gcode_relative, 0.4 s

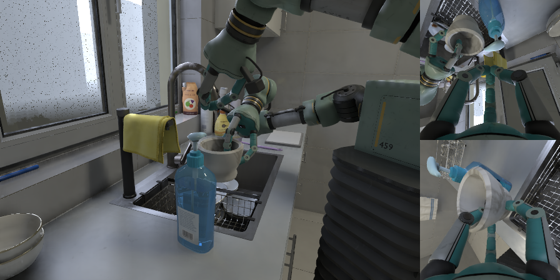R 509 -187 418, 66 43 -61, -51 -35 -79, 34, tips 0 2 141, 29 22 148, -29 21 148. L 596 -110 561, 13 -57 -81, 84 50 -21, 0, tips 0 9 147, 6 -3 147, -7 -3 147. Camera 799 368 635, -38 -88 -28, -92 39 2

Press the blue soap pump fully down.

T1 G91 G1 X0.1 Y-0.2 Z0.4 A0.0 B0.0 C0.0 S18.8
T2 G91 G1 X18.8 Y-8.3 Z-19.8 A-5.5 B3.2 C10.6 S0.0
